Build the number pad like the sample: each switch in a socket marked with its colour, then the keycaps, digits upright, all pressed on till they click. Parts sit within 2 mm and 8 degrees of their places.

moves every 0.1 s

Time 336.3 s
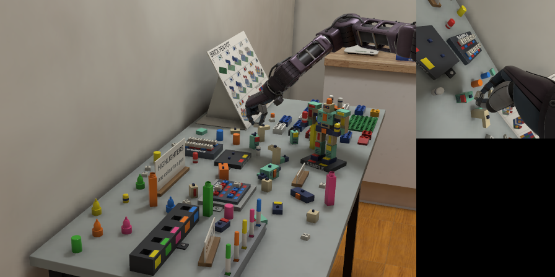C520 R540664727509596527406500533004t514527605i514550606m506538553r492536548l482535543e609593741

R487500447489503504500
R486500447489502504500
R487500447489501504500e477501480
R487500447489500504500
R487501447491500503500e476501475
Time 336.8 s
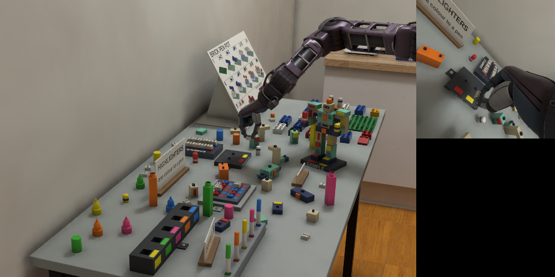C520 R533664699503600507407500537004t514527605i514550606m506538553r492536548l482535543e597594731

R487504446494500502500e473503468
R487504446e473506464
R487506447e474508460
R487506447500500501500t503517494r499501499e476509457
R487505446e479507455
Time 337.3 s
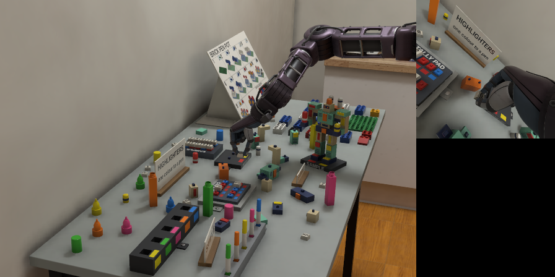C520 R524667668501600500407501537004t514527605i514550606m506538553r492536547l482535543e583597711

R487505446e481509451
R487506446e486510451
R487506446e490511449
R487506447e493511445
R489508452e497512447
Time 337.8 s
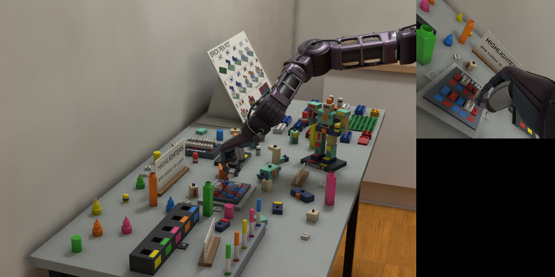C520 R517671640501600500407501537004t515527605i514550606m506538553r491537547l482535543e576602683

R492508462
R496507476
R498503489
hold
hold
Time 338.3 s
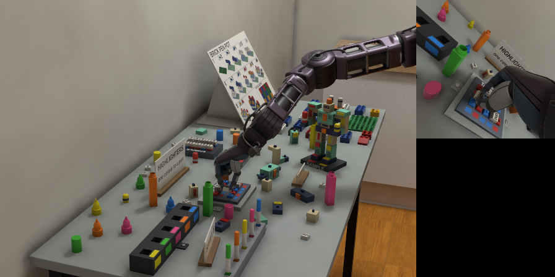C520 R514673628500600500407500537004t515527605i514550606m506538553r491537547l482535543e577606670

hold
R501499500
hold
R505498498500499500500
R509497496500497500500
R508497497
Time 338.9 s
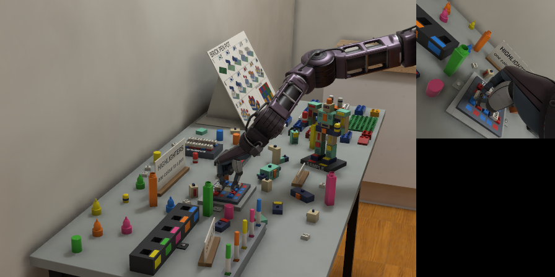C520 R515673628500600500407500536004t515527605i514550606m506538553r491537547l482535543e576605671

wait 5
R501500500
hold
hold
hold
R501502498
